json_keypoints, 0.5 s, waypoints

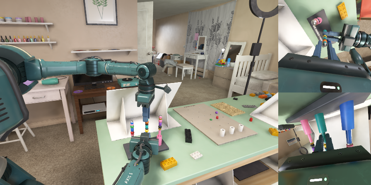R 540 130 82, 39 89 -22, -92 40 0, 10. L 539 134 174, 0 -1 -100, -55 -84 0, 20. Base. Camera 359 -414 504, 24 91 -35, 96 -26 -1
{"right": {"points": [492.9, 22.3, 108.6, 553.4, 123.6, 82.4, 526.2, 135.6, 82.5]}, "left": {"points": [538.7, 134.8, 293.8, 527.8, 117.5, 173.9, 549.7, 150.8, 173.7]}, "base": [0.0, 0.0, 0.000]}

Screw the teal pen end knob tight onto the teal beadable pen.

{"right": {"points": [492.4, 22.6, 108.5, 548.4, 126.0, 82.5, 530.1, 134.0, 82.6]}, "left": {"points": [538.7, 134.8, 293.9, 534.5, 114.7, 174.0, 543.6, 153.5, 173.8]}, "base": [0.2, -0.2, 0.000]}
